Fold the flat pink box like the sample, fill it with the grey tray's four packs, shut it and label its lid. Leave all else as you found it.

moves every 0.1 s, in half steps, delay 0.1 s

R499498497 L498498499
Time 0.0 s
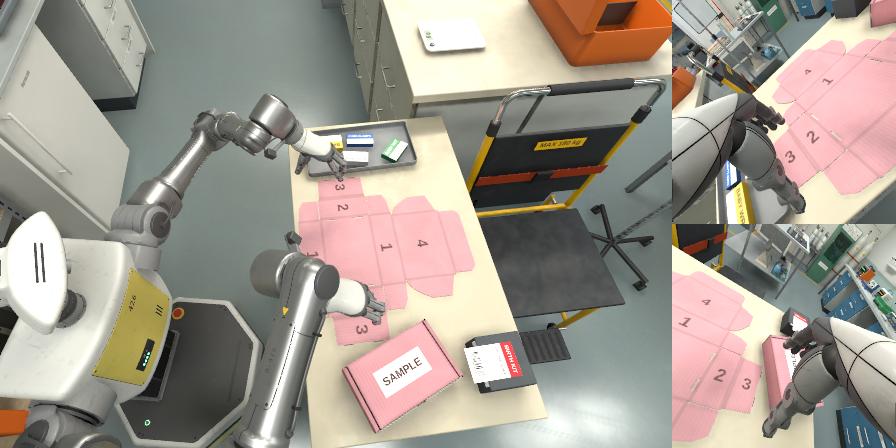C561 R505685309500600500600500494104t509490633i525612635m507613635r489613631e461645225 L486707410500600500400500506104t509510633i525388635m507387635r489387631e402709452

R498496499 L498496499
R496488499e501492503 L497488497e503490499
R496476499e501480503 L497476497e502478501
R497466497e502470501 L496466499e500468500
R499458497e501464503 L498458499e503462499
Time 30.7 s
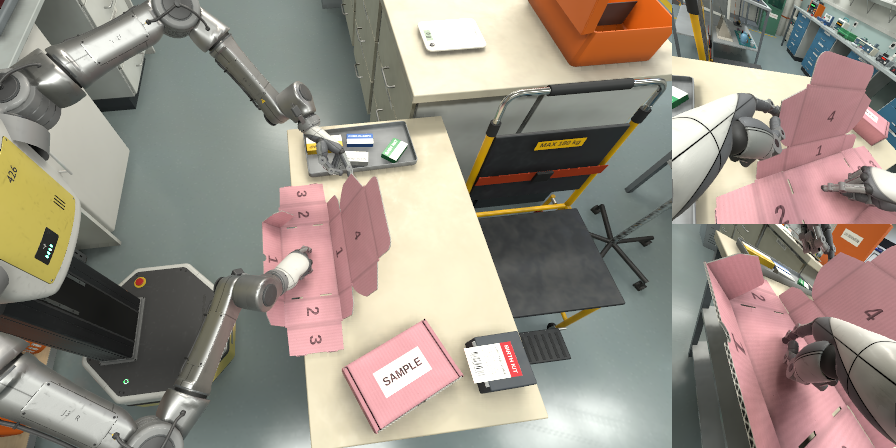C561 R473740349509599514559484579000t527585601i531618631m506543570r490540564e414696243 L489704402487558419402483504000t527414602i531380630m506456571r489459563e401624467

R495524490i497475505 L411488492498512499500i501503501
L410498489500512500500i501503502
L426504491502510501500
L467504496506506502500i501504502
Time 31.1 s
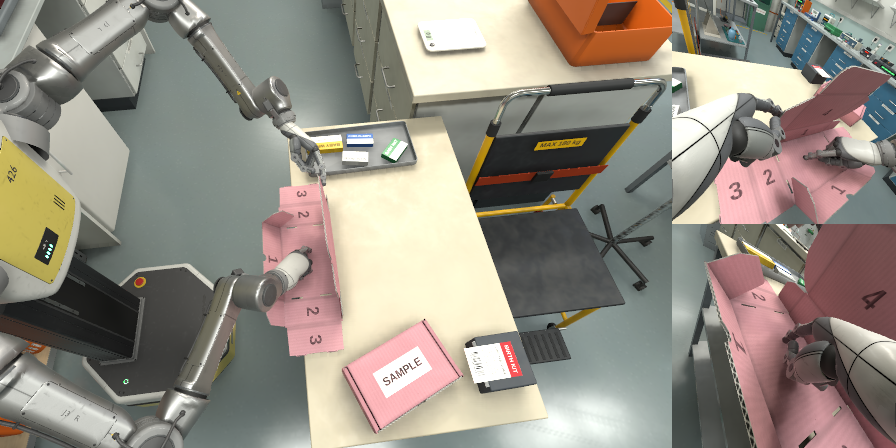C561 R473740348509599513559484579000t527585601i531619631m506543570r490540564e414696243 L470701401481557420402483511000t527414602i532380630m506456571r489459563e389621476

L516500502511500504500i501503501
L567496510518494505500i500504501
L594506518516494502500i499501500
L596528530510496502500i498502500
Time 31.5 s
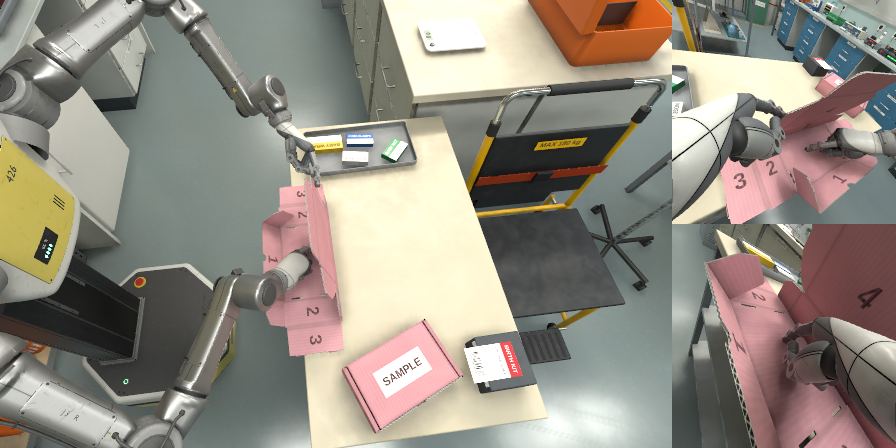C561 R473740348509599513559484579000t527585601i531619631m506543570r490540564e414696243 L475701403480563425402480509000t527414602i533382632m506456571r489459563e396615470

L582552542i498501500
L557570554e540576474
L532570551
L512542530i500499500
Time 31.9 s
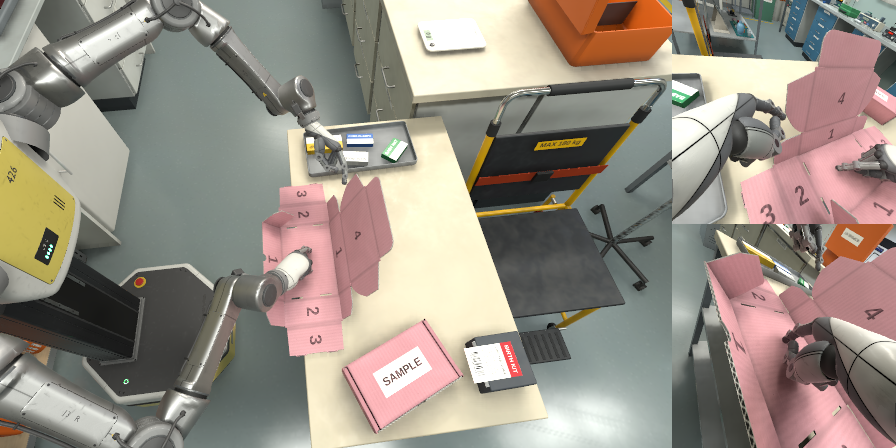C561 R473740348509599513559484579000t527585601i531619631m506543570r490540564e414696243 L489711411480565427403479508000t527414602i531383631m506456571r489459563e404623464

Li500498500
hold
hold
L494536493525504514500e527494468
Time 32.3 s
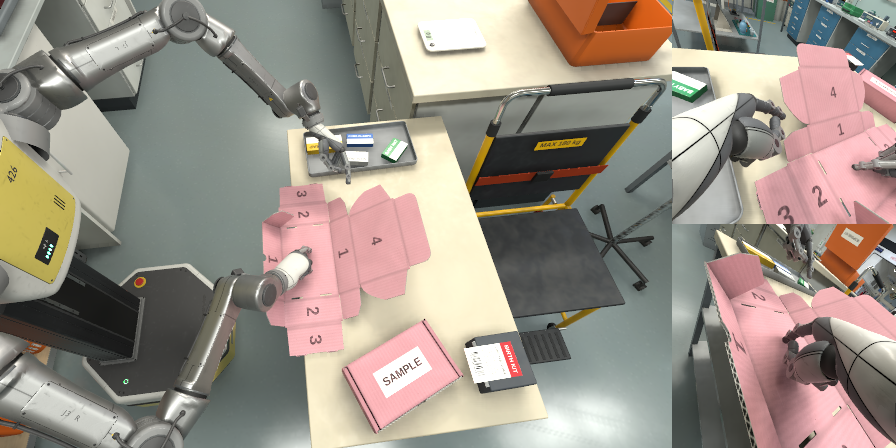C561 R473740348509599513559484579000t527585601i531619631m506543570r490540564e414696243 L491716415480565427403479507000t527414602i531381631m506456571r489459563e405629463

L488568487546508524500e552488436
L492566471545508521500e556488425
L496544460529504513500
L485516460
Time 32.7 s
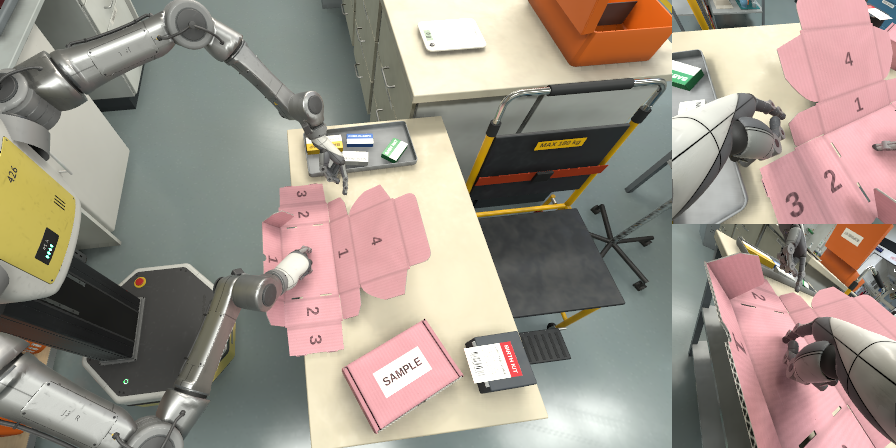C561 R473740348509599513559484579000t527585601i531619631m506543570r490540564e414696243 L489727413469577444406466504000t527414602i531381631m506456571r489459563e412627454

Ri496474506 L469492469501500496500
L457474479495500490500
L445468481493500489500i501500500
L444472472492498488500
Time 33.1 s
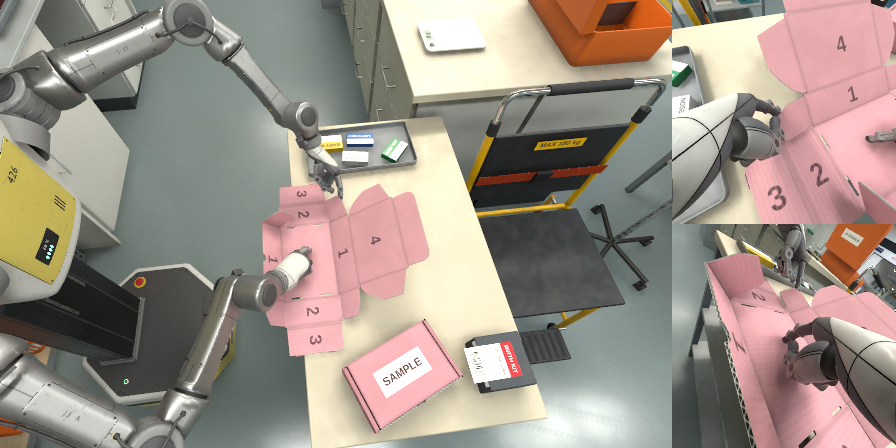C561 R473740348509599513559484579000t527585601i531619631m506543570r490540564e414696243 L483727407470580448406467503000t527414602i530379631m506456571r489459563e411622455

L449480459490498486500i501502500
L462490449489498483500
L473496441489500485500i501503501
L492502437491500490500i501503501
